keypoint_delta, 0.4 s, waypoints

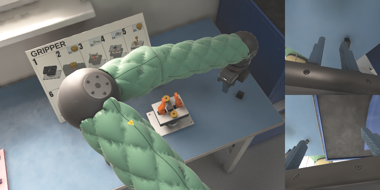R 412 605 814, 0 100 0, 88 0 48, 110. L 234 858 542, 0 100 0, 69 0 73, 31. Camera 969, -7 85 52, 100 8 0

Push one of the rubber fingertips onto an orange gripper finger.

R501500500 L562546518495499506507500496
